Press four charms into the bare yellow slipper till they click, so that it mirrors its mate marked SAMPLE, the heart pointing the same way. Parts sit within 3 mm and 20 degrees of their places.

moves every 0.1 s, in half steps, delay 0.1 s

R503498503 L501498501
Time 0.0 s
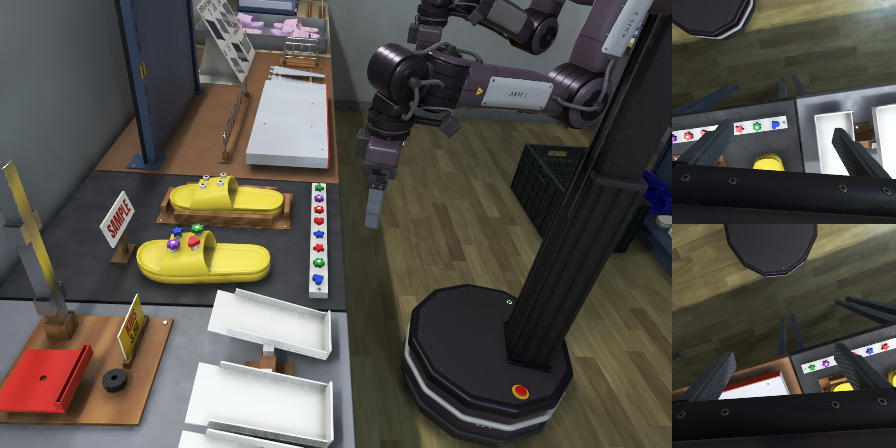C536 R552589511500600500479500402110e626565555 L522606410500600500479500402110e605565444

B502501503
B509504512
R501500499 L503498500 B518508524
B526513536
B533517546
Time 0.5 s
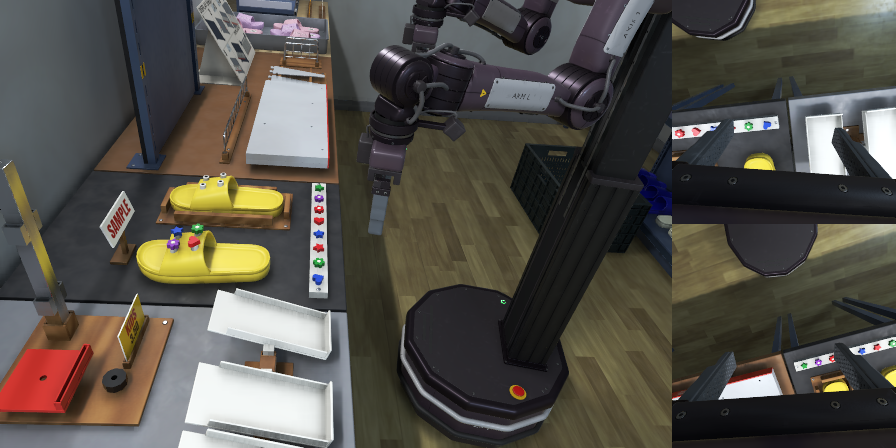C536 R547588506500600500484500401110e619565553 L522606403500600500484500401110e603565442

B539520555
B544523561
B546525566
B548525568
B548525569
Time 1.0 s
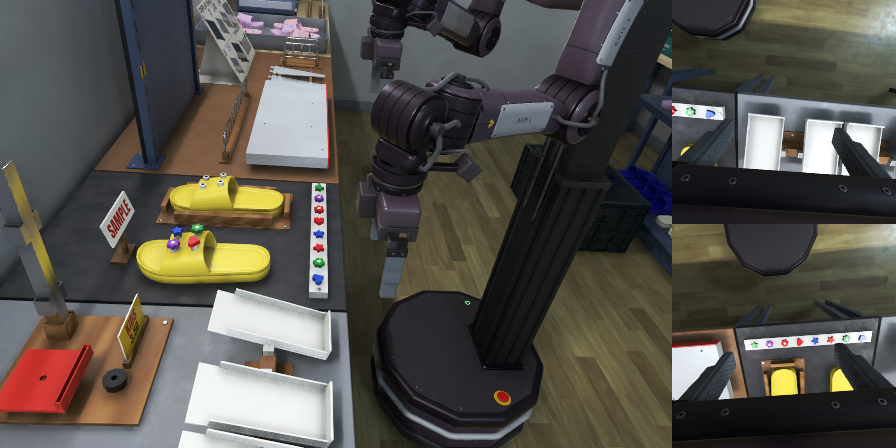C536 R523589475500600500506500400110e586565538 L522606369500600500507500400110e593565427

B547525567
B544524563
B540521556
R504498504 B534517548
B527513539
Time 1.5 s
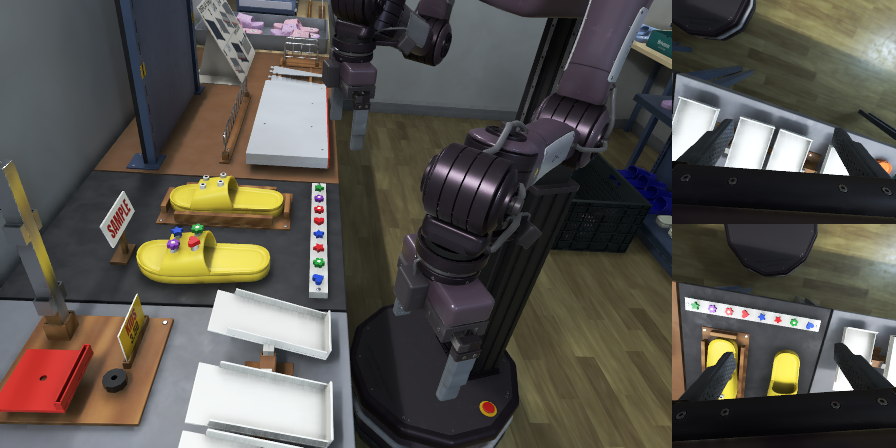C536 R507589437500600501530500405110e552565514 L531607334500600501530500405110e587565407

B520509528
B512505516
hold
hold
hold
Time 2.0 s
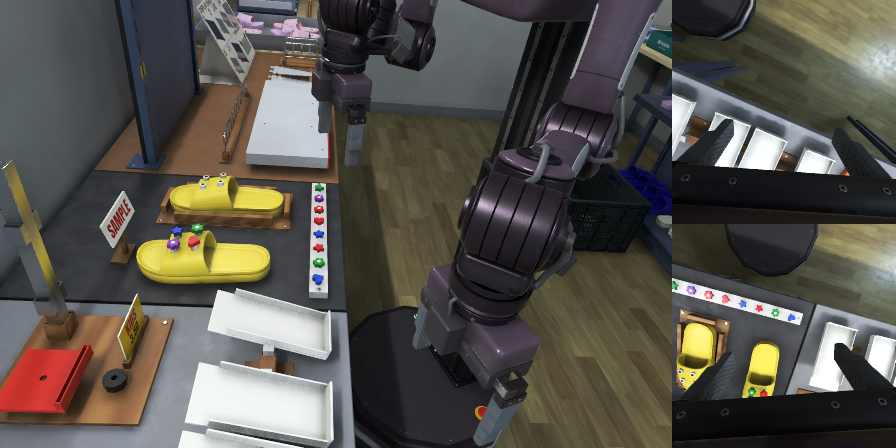C536 R504589426500600500537500407110e542565503 L536606325500600500537500407110e586565400

hold
hold
R497518500500494500460
R497536506500490500460
R499556511500484500460
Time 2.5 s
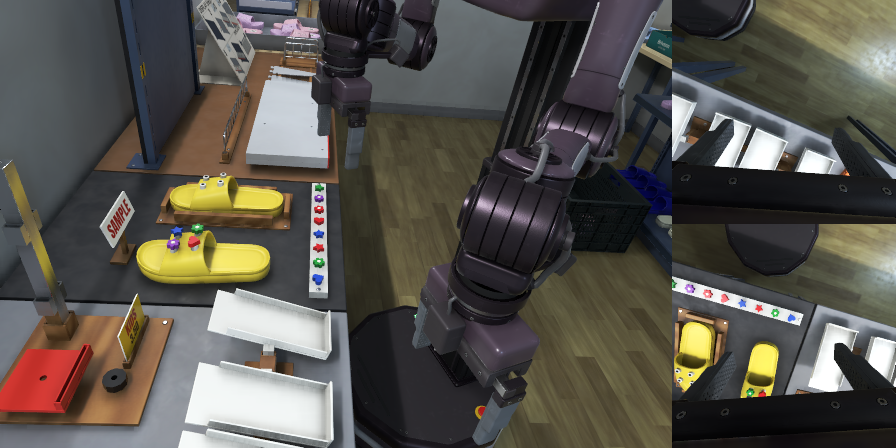C536 R504591426500600500539500408110e542565503 L536607325500600500537500407110e586565400

R498572513499480501500
R495590512499478501460
R494600511500476500460
R494604511500476500460
R491604511499478501472
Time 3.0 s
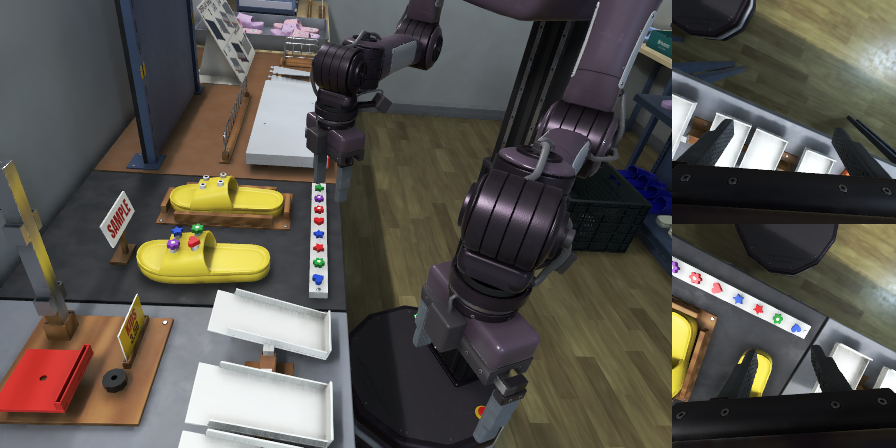C536 R503615428500600501557500418052e546566507 L536606325500600500537500407110e586565400

R494604511499478501500
R495602512499478501500
R495594510500476500500
R495580507499478499500
R498558504497482500500
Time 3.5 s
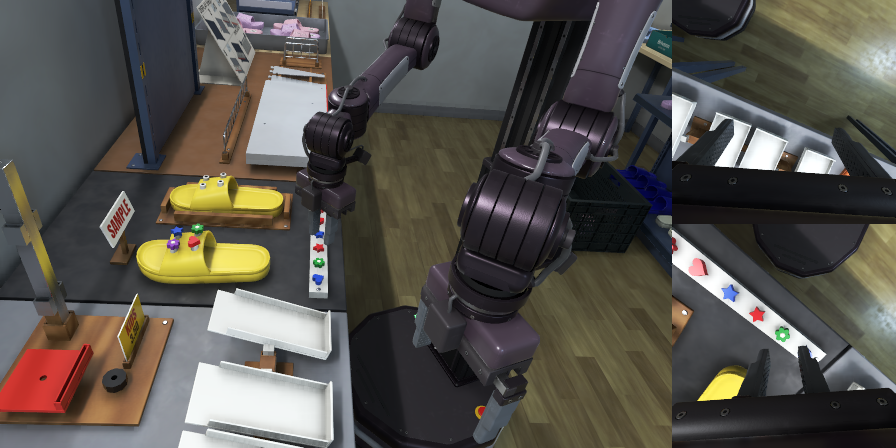C536 R501643430500600501573501432031e544566507 L536606325500600500537500407110e586565400

R500540503499488501500
R500520503499494501500
R501504504
hold
hold
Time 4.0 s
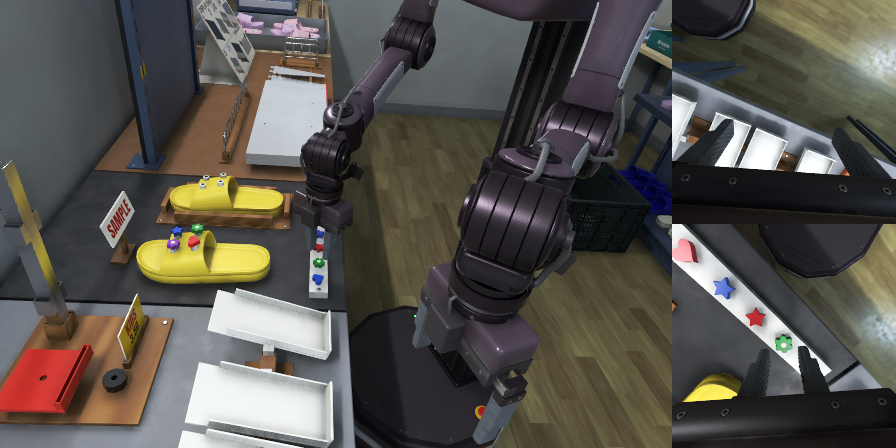C536 R500650431500600500579500438031e542565506 L536606325500600500537500407110e586565400

hold
hold
hold
R503498503
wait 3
R500510503
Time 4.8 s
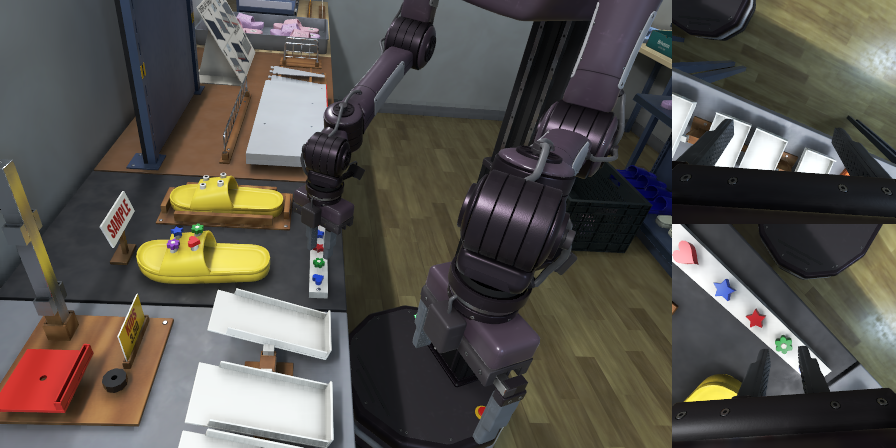C536 R501650431500600500578500438031e542565506 L536606325500600500537500407110e586565400

R500524503
R501528501
R500524500
R500520503
R501514504
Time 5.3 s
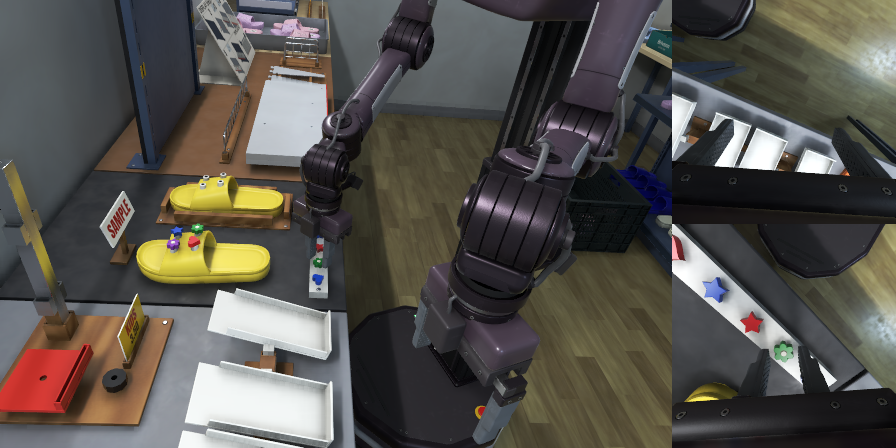C536 R500656431500600500578500438031e540565504 L536606325500600500537500407110e586565400

R501506501
hold
hold
R500498503500500500469
hold
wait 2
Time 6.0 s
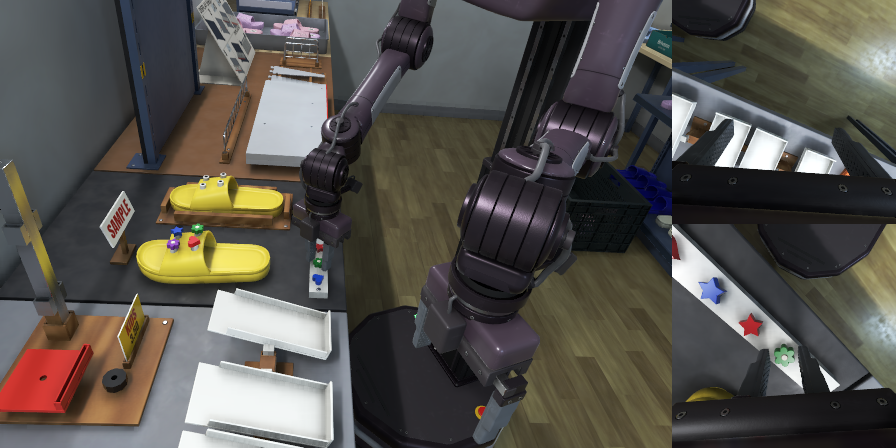C536 R500658431500600500578500438031e540565503 L536606325500600500537500407110e586565400

hold
hold
R501496501
R501484501
R500468503500498500500
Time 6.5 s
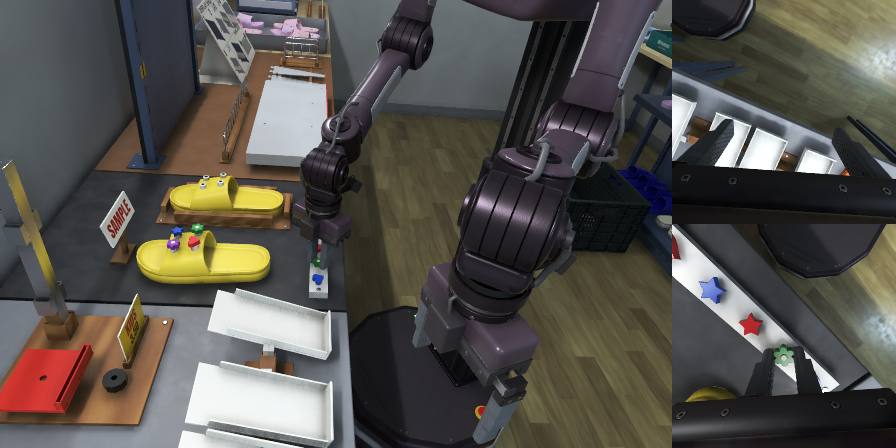C536 R500657431500600500578500438021e540565503 L536606325500600500537500407110e586565400

R495450507500492500500
R486436515500484500500
R469430528500480500500
R454434542500478500500
R441446551500478500500
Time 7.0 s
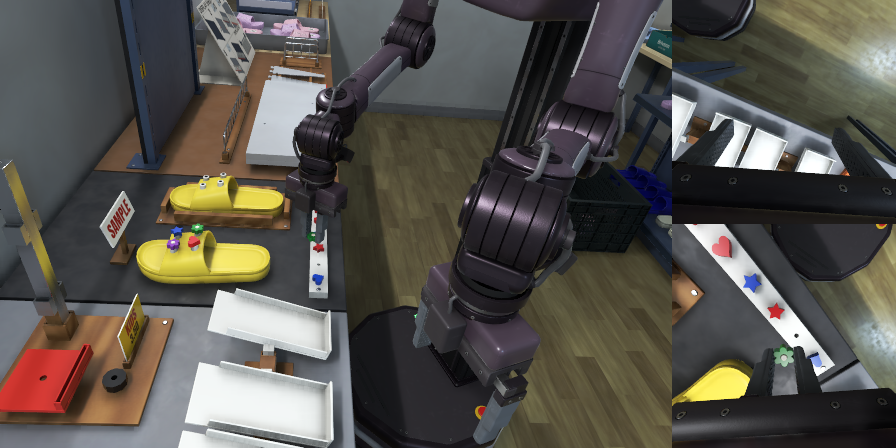C536 R495642435500600500585500448021e542566509 L536606325500600500537500407110e586565400

R433458555501480499500
R429468559501480499500
R428474557500478500500
R428480560501480501500
R426484561501480501500
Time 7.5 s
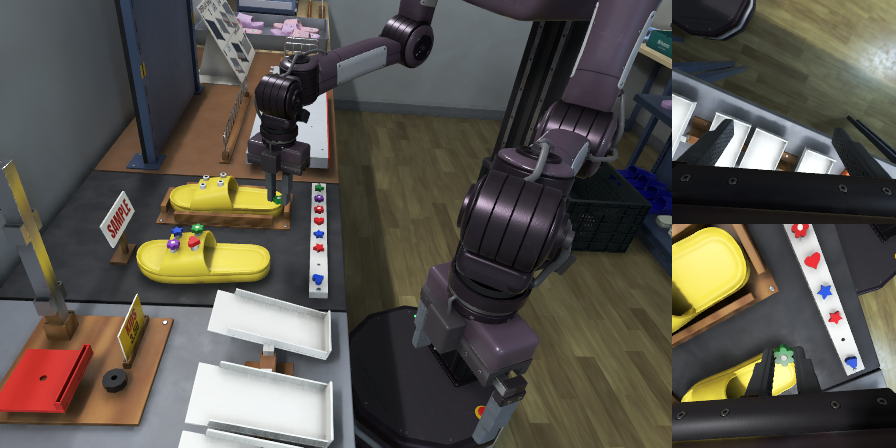C536 R476632450500600500594500467021e541566511 L536606325500600500537500407110e586565400

R425488563500480500500
R426492561500480500500 L501498504
R426496561500480500500
R426498561500480500500
R435498556499478501500
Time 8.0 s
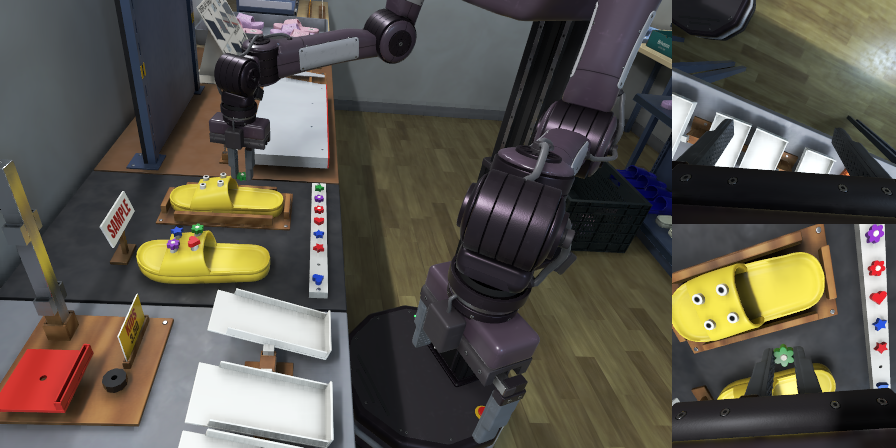C536 R455630466501600500599499485021e531564511 L536606325500600500537500407110e586565400

R444498548500480503500
R458500538501484501500
R470500527500490500500
R485500513500494500500
hold
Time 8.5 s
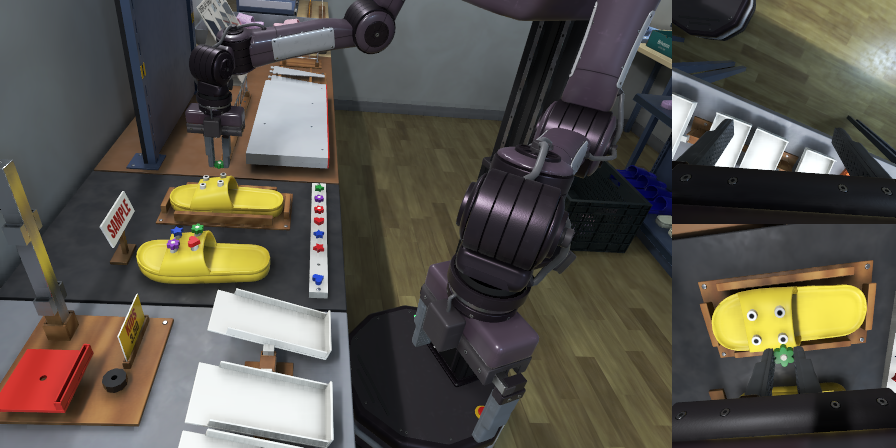C536 R443631477500600500600500500021e520560513 L536606326500600500537500407110e586565400

hold
hold
hold
hold
R504512502
R504524502
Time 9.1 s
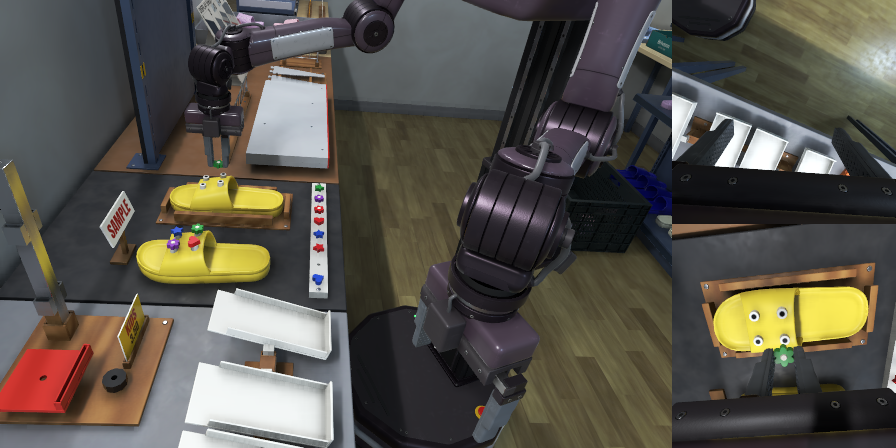C536 R443630477500600501600500501021e520560513 L536606325500600500537500407110e586565400

R501528501
R501526501
R503520503
R501514501
R501512501
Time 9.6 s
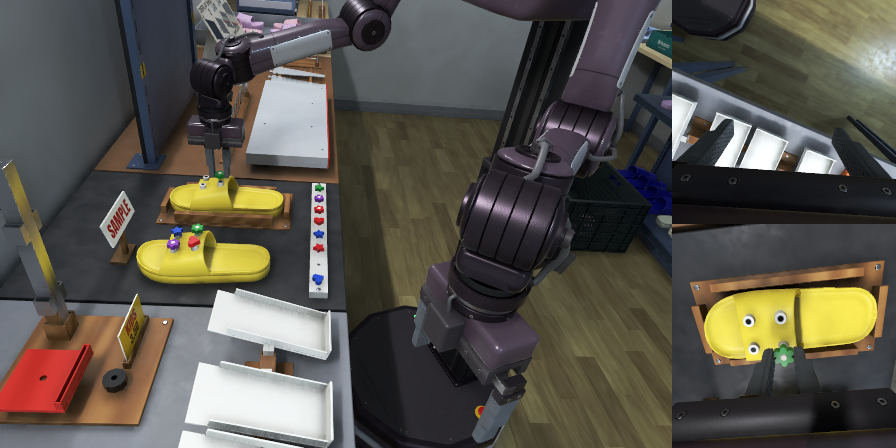C536 R443638477500600501600500501021e518559515 L536606325500600500537500407110e586565400

R503512500
R503514500
R501514501
R501520501
R503524503
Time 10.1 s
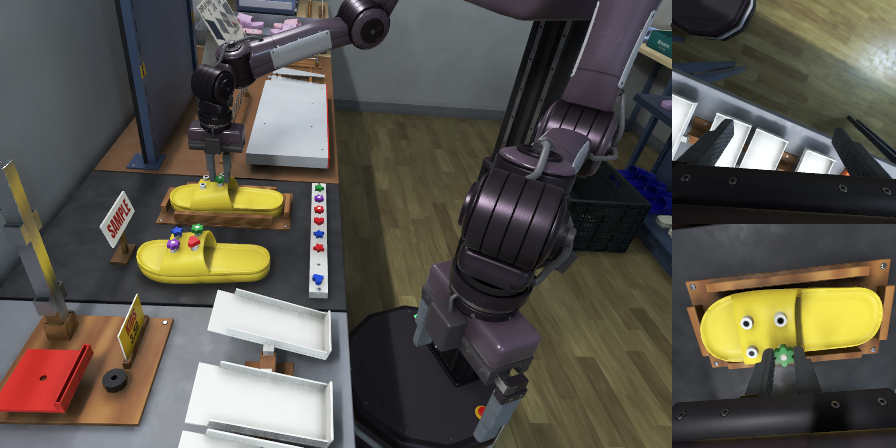C536 R443640476500600501600500501021e516558515 L536606326500600500537500407110e586565400

R501524501
hold
hold
hold
R501510501
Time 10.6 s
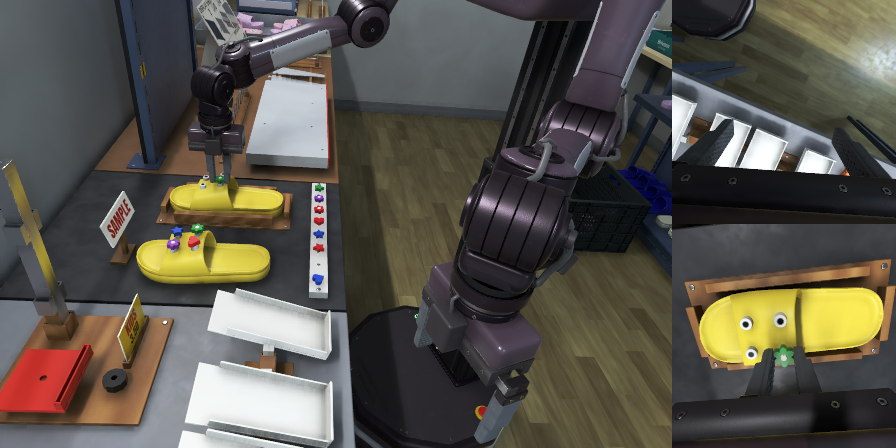C536 R443641476500600501600500501021e515558515 L536606325500600500537500407110e586565399

R501502501497500500510
R501500501
hold
hold
R506496503
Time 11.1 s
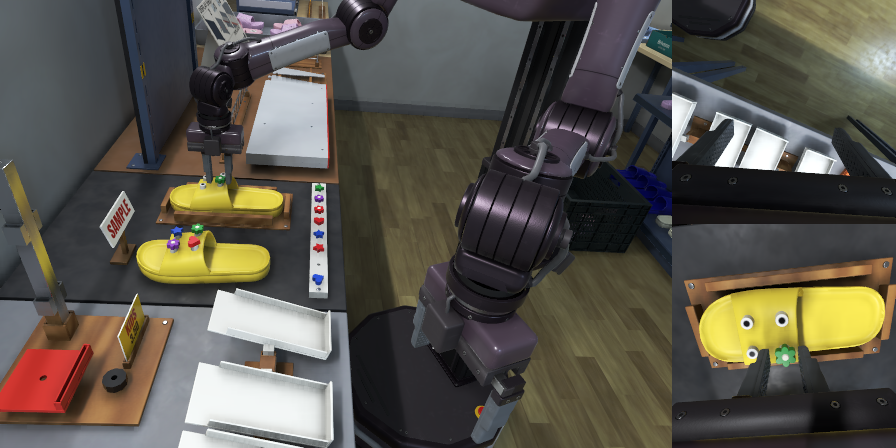C536 R442641476501600500600499501031e516558515 L535606325500600500537500407110e586565400

R506482503
R507470502
R528468507500498500500
R556474514500494500500
R578484521500492500500
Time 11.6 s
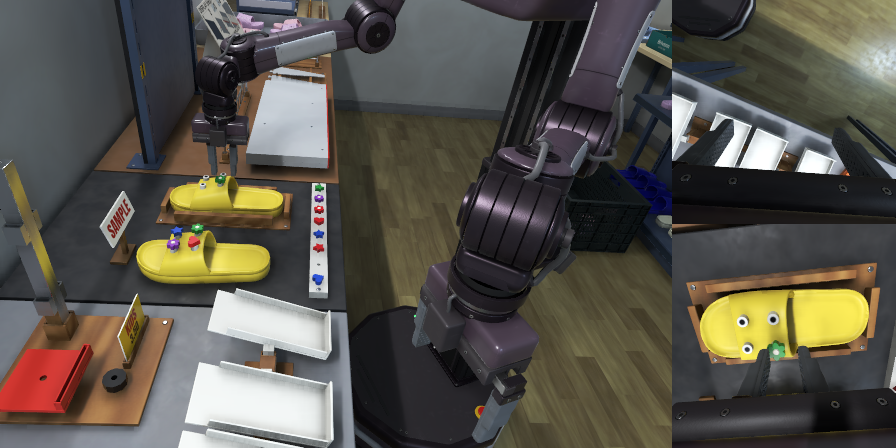C536 R447635477500600500600500502031e521560516 L536606325500600500537500407110e586565400

R591496526500492500500
R596508526500492500500
R595514528500492500500
R592520527501494499500
R591526526500494497500
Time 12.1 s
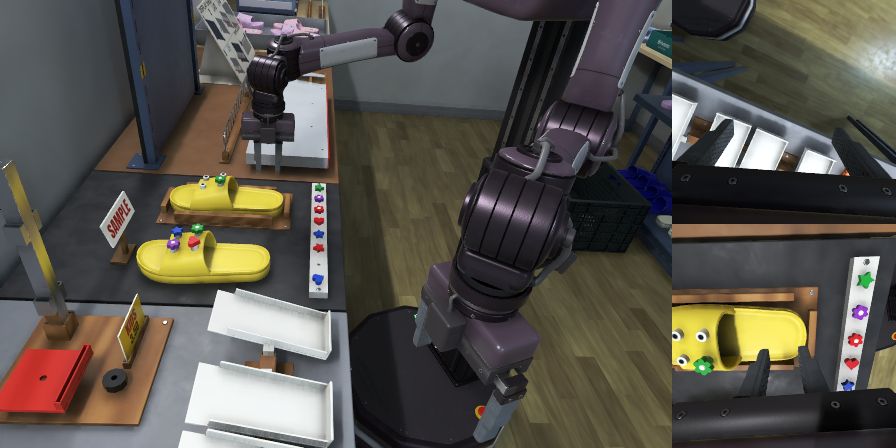C536 R471636484499600500600501510031e543566523 L536606326500600500537500407110e586565400

R589530524499492499500
R587534524500492500500
R578538521500492500500
R564540517500492500500
R545534514
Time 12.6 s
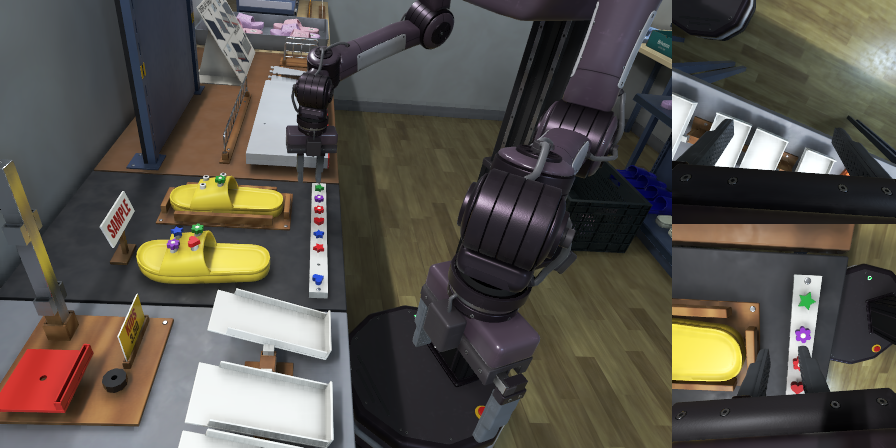C536 R494645490500600500599500517031e557562540 L536606326500600500537500407110e586565400

R528526510499496499500
R515514505
hold
hold
hold
R500512500
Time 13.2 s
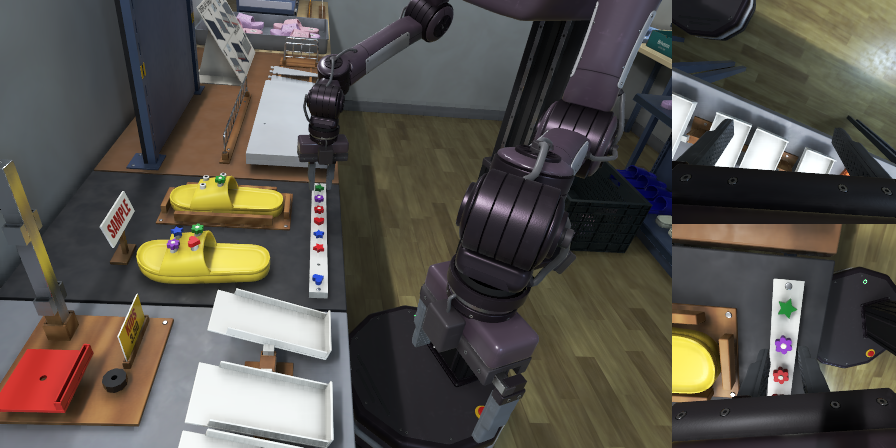C536 R499650491500600500598500519031e557560546 L536606325500600500537500407110e586565400

R500526500
R500528500
R501526499
R500520500
R503514503
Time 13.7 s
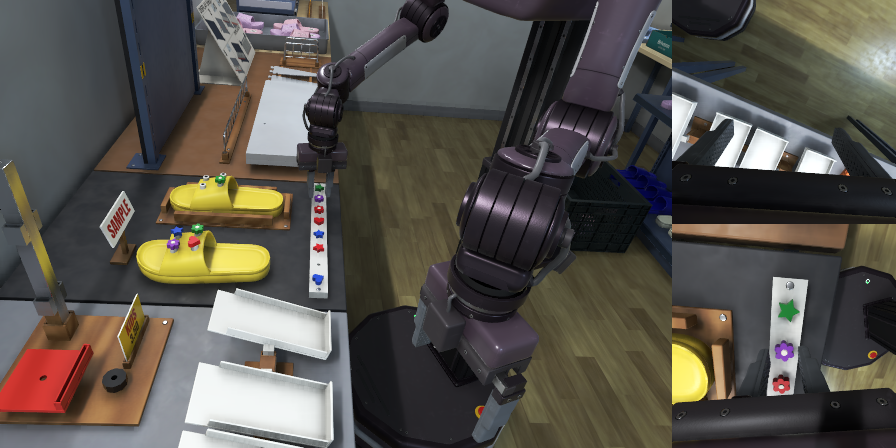C536 R499656491500600500598500519031e554560546 L536606326500600500537500407110e586565400

R501506501
R501502501
R501500501
R501500501500500500469
hold
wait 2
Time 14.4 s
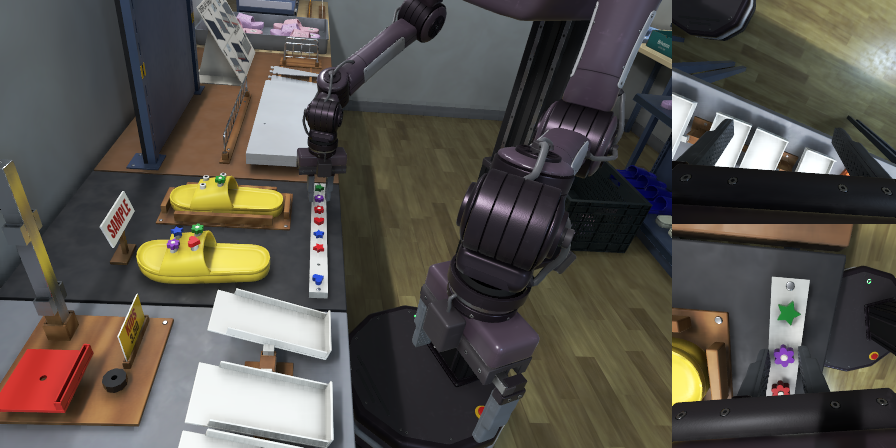C536 R499658491500600500598500519031e553560546 L536606326500600500537500407110e586565400

hold
hold
R501496501
R501482501
R500466500
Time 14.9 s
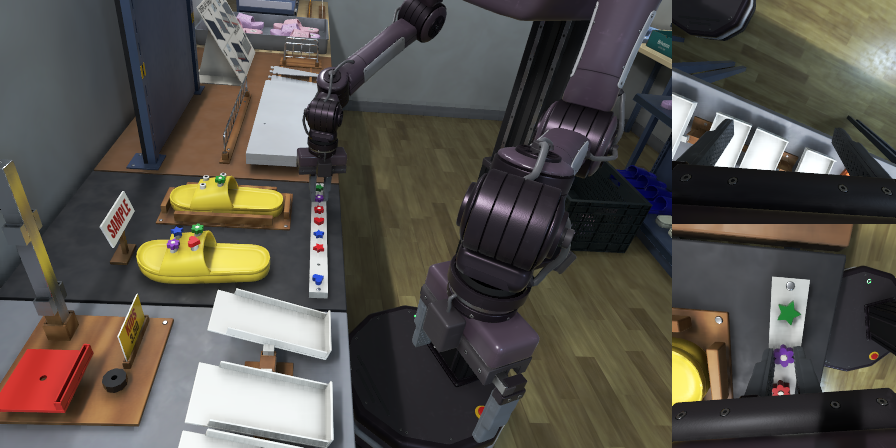C536 R499658491500600500598500519021e553560546 L536606326500600500537500407110e586565400

R493450498500502500500
R480436499500506500500
R455434498500506500500
R432440497500506500500
R417452494501506499500
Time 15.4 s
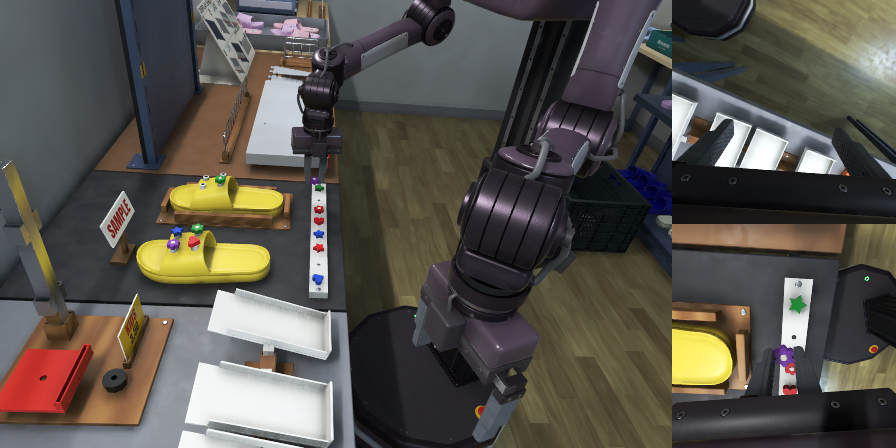C536 R494644491500600500599500516021e558561541 L536606326500600500537500407110e586565400

R410464493501506499500
R406474491501506501500
R404478492501506501500
R404484495500506500500
R403488494499506501500
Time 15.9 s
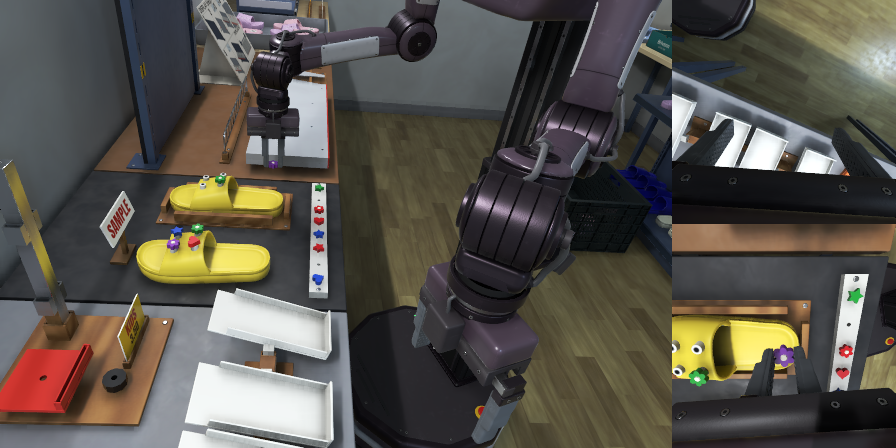C536 R468634488500600501599500511021e543566523 L536606325500600500537500407110e586565400

R403492494500506503500
R404494495501506501500
R412498495500506500500
R425500495499506501500
R445500496
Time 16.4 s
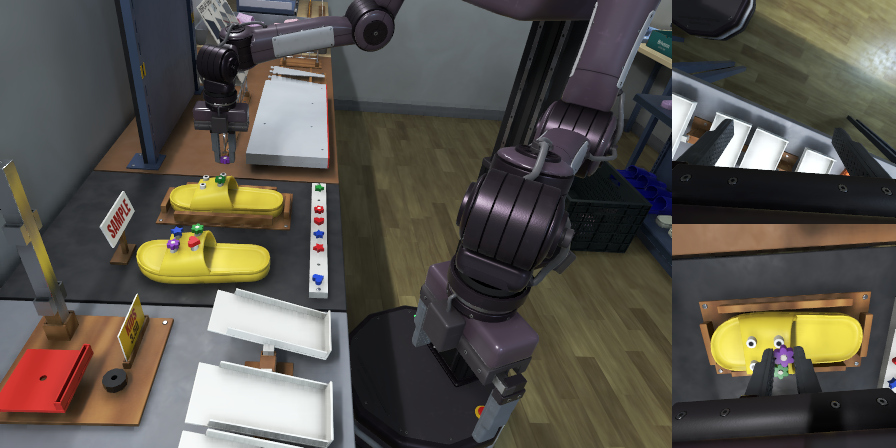C536 R442633486501600500600499505021e518559518 L536606325500600500537500407110e586565400

R465498500500504503500
R483498502
hold
hold
hold
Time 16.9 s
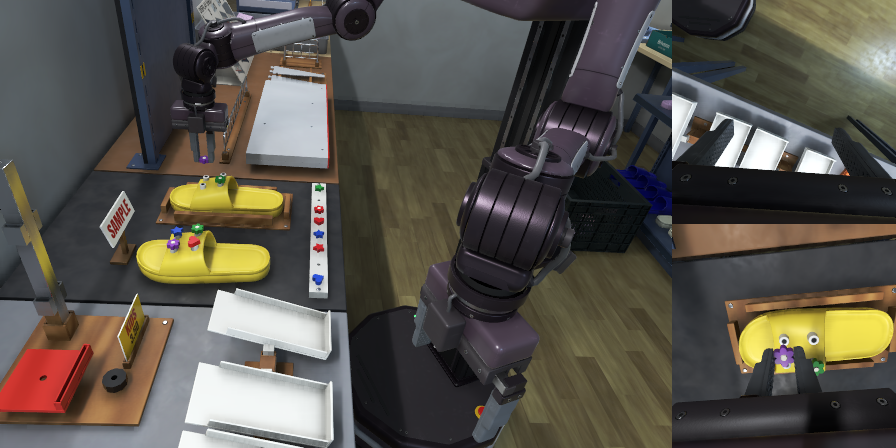C536 R433633485500600500600500502021e510555517 L536606326500600500537500407110e586565400

hold
hold
R503498500
R504498499
hold
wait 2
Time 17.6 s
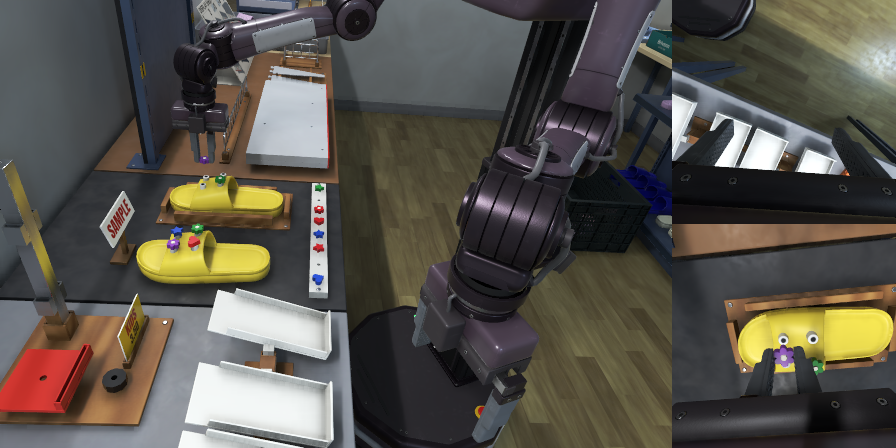C536 R433633485500600500600500502021e510555517 L536606326500600500537500407110e586565400

R501512501
R500524500
R501528501
R501526501
R501520501
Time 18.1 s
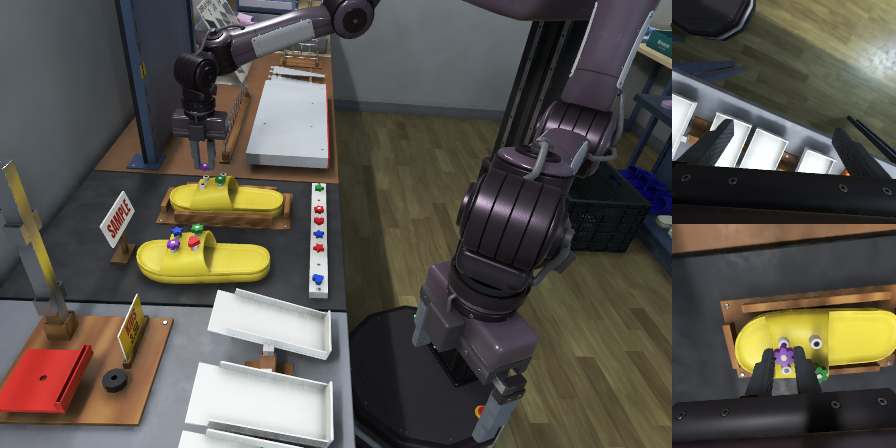C536 R433639485500600500600500502021e509554517 L536606325500600500537500407110e586565400

R501514501
R503512503
R503512503
R501512501
R503514500
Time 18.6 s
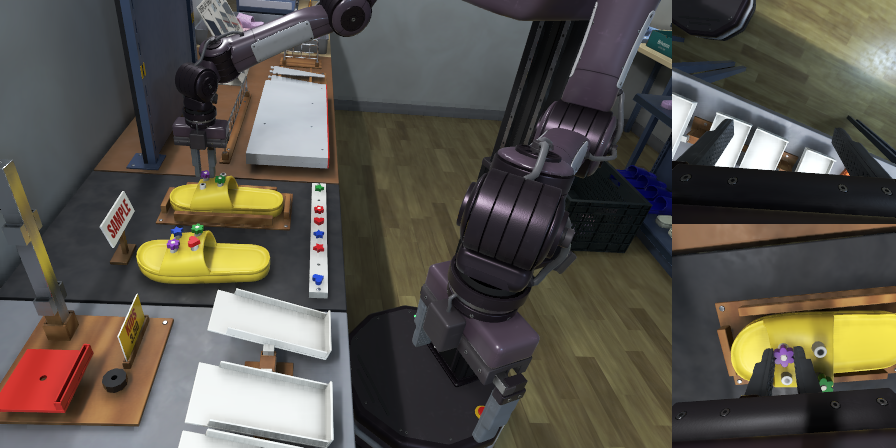C536 R433643485500600500600500502021e507553516 L536606326500600500537500407110e586565400

R503518500
R503524500
hold
hold
R507522502
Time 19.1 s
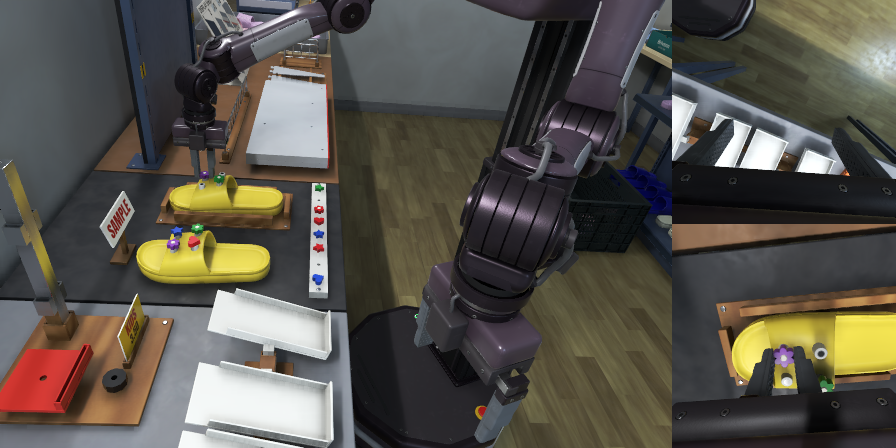C536 R432643485500600501600500502021e505551515 L536606326500600500537500407110e586565400

hold
hold
R508512500
R508502500499500499510
R506500500
hold
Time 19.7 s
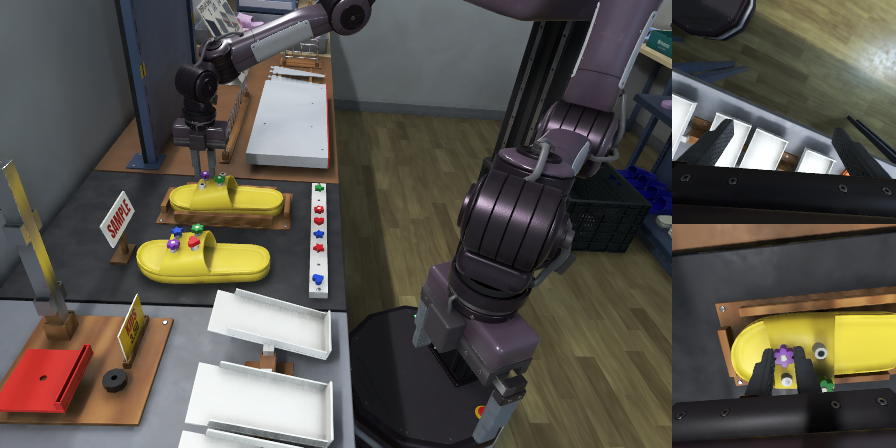C536 R432643485500600500600500502021e506552516 L536606325500600500537500407110e586565399

hold
hold
hold
R501494501
R501482501
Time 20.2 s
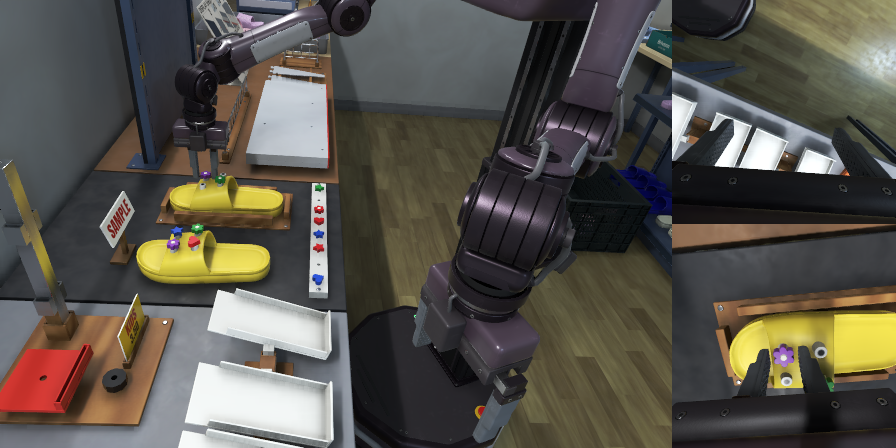C536 R433643485500600500600500502031e507552516 L536606325500600500537500407110e586565400

R506466500500502500500
R525456491500512500500e537524499
R548456481500522500500
R575472470500528500500
R591486461500530500500
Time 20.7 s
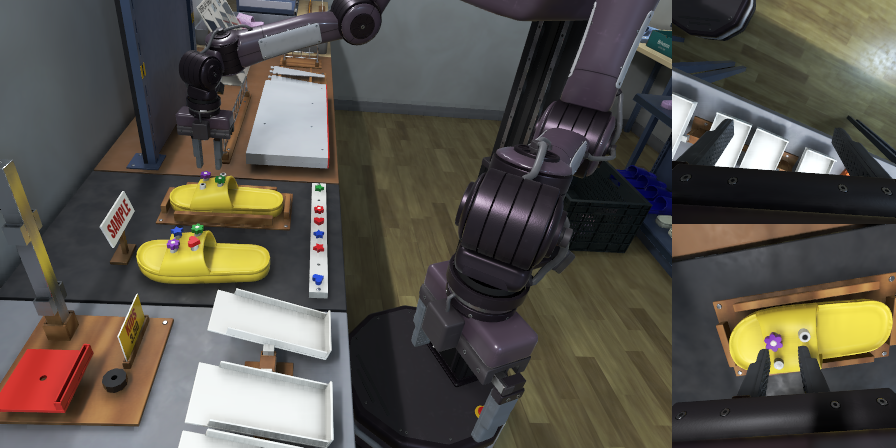C536 R437635483500600500600500493031e515558516 L536606326500600500537500407110e586565400

R600500456500530500500
R600506456500530500500
R599512457501530499500
R597516458500528497500
R597520458499528499500
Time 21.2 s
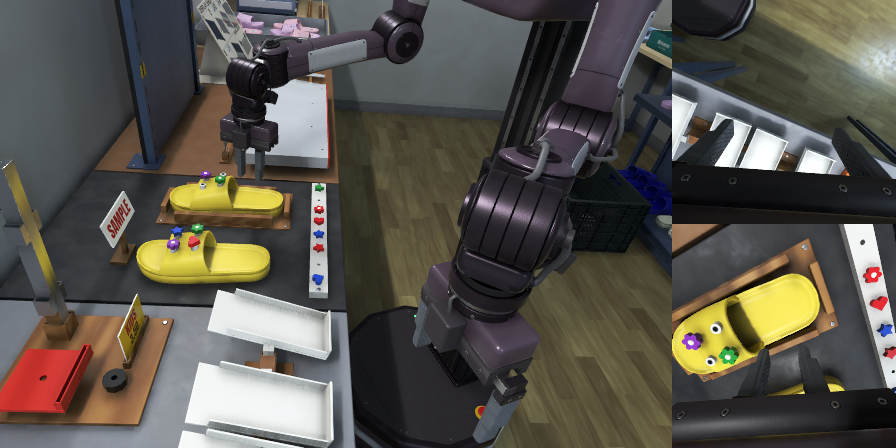C536 R463635471500600501594501465031e538565516 L536606325500600500537500407110e586565400

R596524460499530501500
R594530461500530500500
R591534464500528500500
R580536466500528500500
R567538472499528499500
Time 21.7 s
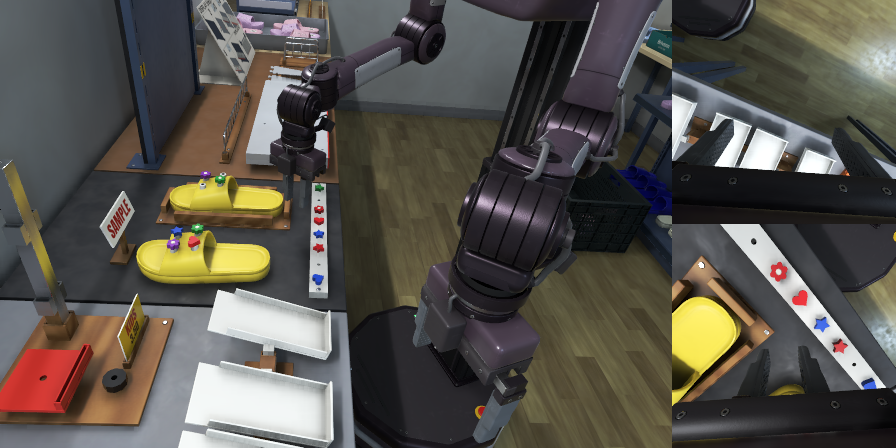C536 R489642460500600501581501441031e550566522 L536606325500600500537500407110e586565400

R548534481499522499500
R530526489499516501500
R516514497
hold
hold
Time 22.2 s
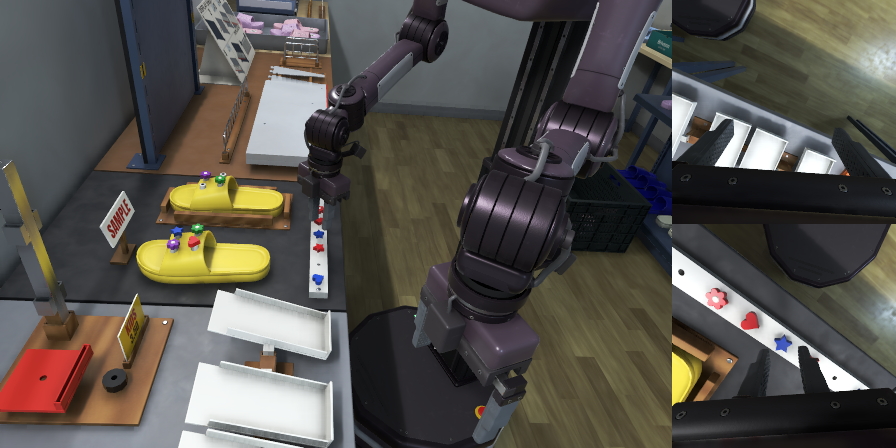C536 R500650455499600500568501427031e552566524 L536606325500600500537500407110e586565400

R501498501
R501500501
R501512501
R500524503
R499528501
